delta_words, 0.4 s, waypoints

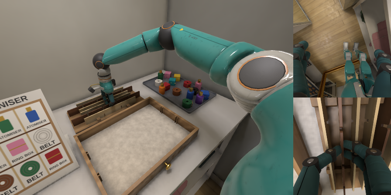R -204 434 556, -4 100 5, -62 -6 78, 0, tips 0 -8 145, 12 8 146, -12 8 146. L -143 269 -283, 0 100 0, -17 0 99, 126, tips 0 75 145, 12 -74 147, -12 -74 147. Base. Camera 1323, -1 58 81, 100 2 0

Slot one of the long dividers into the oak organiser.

R right 8 up 47 near 16 ccw 1 open 1t500523486i500483492m500483491 B500500501
